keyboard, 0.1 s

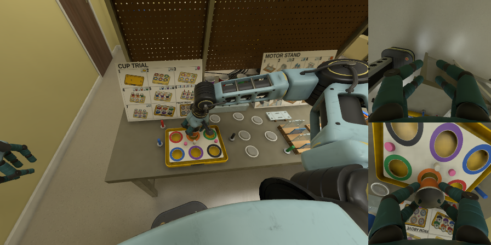R 46 474 334, -8 98 15, -88 0 -47, 33, tips 19 -25 130, 19 24 131, -19 24 130, -19 -24 130. L -509 405 133, 0 100 0, -47 0 88, 24, tips 19 20 131, 19 -20 131, -19 -20 131, -19 20 131. Base. Head -18 52. Camera 566, 0 79 61, 100 0 0

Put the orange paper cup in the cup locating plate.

R> f6 x15
